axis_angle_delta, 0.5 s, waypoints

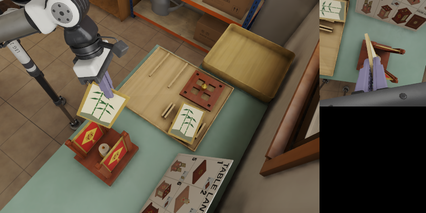R 753 7 382, 38 -1 -93, 66 -70 28, 4. Base. Camera 1050 -83 875, -33 31 -89, 62 78 4

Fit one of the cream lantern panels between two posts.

position: 3.3 -14.6 2.0; rotation: 0.70 -0.37 -0.61 35.6; gripper: 0.0
base: 0.0 0.0 0.0
